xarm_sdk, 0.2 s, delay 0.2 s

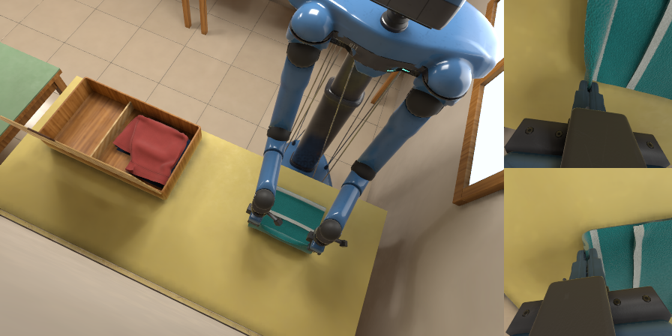R 559 -132 87, 14 0 -99, -99 0 -14, 6. L 558 127 86, 14 0 -99, -99 0 -14, 5. Base. Camera 895 -127 1403, -39 -8 -92, -41 91 9
right.set_servo_cartesian([559.0, -132.4, 86.6, -171.9, -0.1, -90.0])
right.set_gripper_position(58)
left.set_servo_cartesian([558.2, 127.1, 86.5, -172.2, -0.2, -90.0])
left.set_gripper_position(42)
base.move(0.0, 0.0, 0.0)

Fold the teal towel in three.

right.set_servo_cartesian([534.5, -131.9, 111.0, -169.2, -0.1, -90.0])
right.set_gripper_position(68)
left.set_servo_cartesian([533.8, 127.4, 111.0, -169.2, 0.1, -90.0])
left.set_gripper_position(0)
base.move(0.2, -0.1, 0.0)
